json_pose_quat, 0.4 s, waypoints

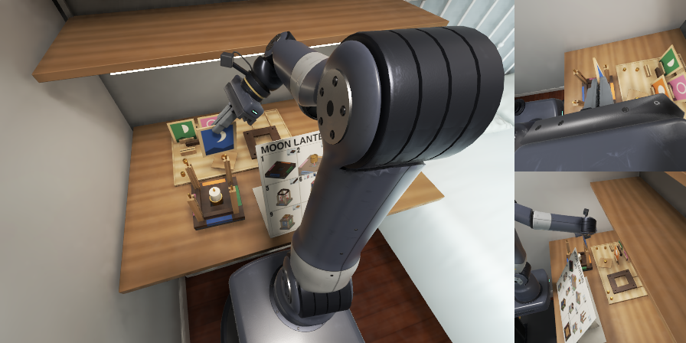R 436 115 293, -1 74 -67, 99 8 7, 3. Base. Camera 12 133 655, 58 -17 -80, -28 -96 0
{"arm": {"position": [0.436, 0.115, 0.293], "rotation": [0.276, -0.611, -0.680, -0.296], "gripper": 0.003}, "base": [0.000, 0.000, 0.000]}

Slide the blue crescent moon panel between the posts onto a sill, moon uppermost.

{"arm": {"position": [0.368, 0.106, 0.290], "rotation": [0.269, -0.668, -0.636, -0.277], "gripper": 0.000}}
